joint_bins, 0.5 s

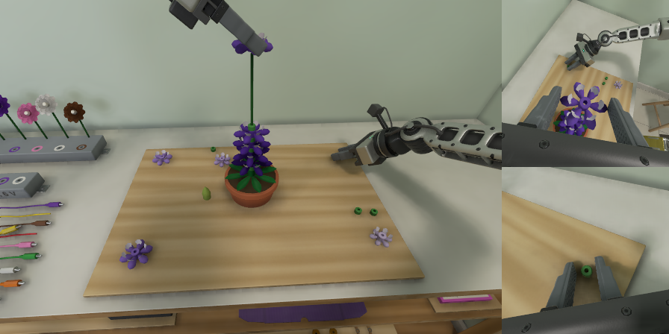R joints 74 60 -99 69 -48 26 -55, 601 -368 27, 63 40 -67, 53 -85 0, 27. L joints 123 9 -116 62 -15 57 -55, 524 -96 358, 2 -74 -67, -100 -3 0, 64. Torso joints 341. Base. Head -11 42. Camera 122 -16 461, 73 -14 -67, -19 -98 0

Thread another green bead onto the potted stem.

127 128 129 128 129 127 126 28 117 132 126 142 122 111 123 146 128 128 128 128 128 128
